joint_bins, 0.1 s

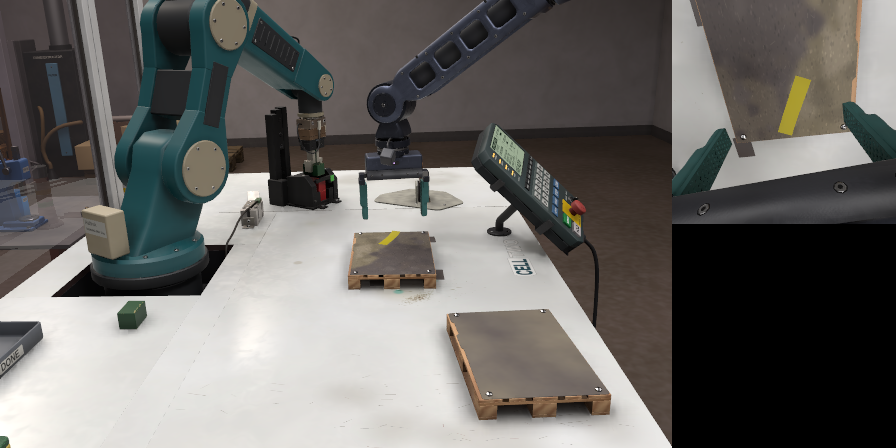R joints -36 49 -10 78 9 54 63, 879 357 91, -1 0 -100, 63 78 0, 110. Camera -25 1267 482, 73 -61 -31, -65 -76 -5

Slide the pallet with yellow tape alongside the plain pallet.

129 129 127 127 129 128 131 255
